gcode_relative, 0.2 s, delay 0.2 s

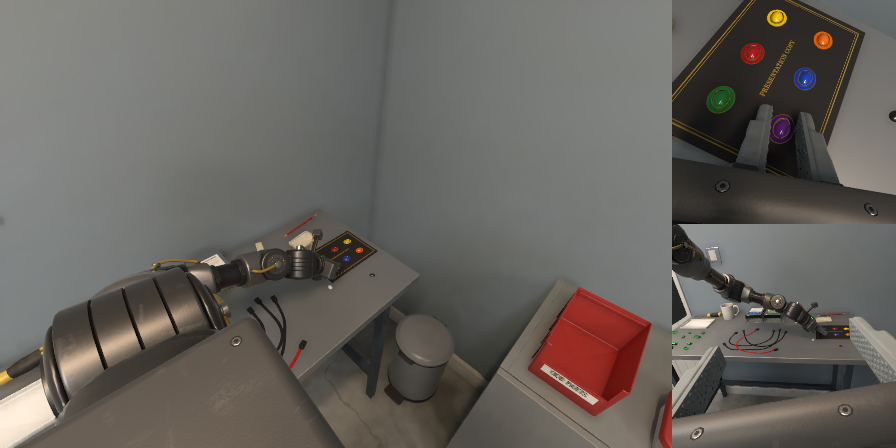R 482 -114 413, -20 98 -7, 97 21 15, 110. L 524 601 20, 72 24 -65, 32 -95 0, 22. Camera 105 67 710, 50 61 -61, 78 -63 0

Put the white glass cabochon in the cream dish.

T2 G91 G1 X-1.4 Y-1.4 Z5.9 A0.0 B0.0 C1.0 S21.8
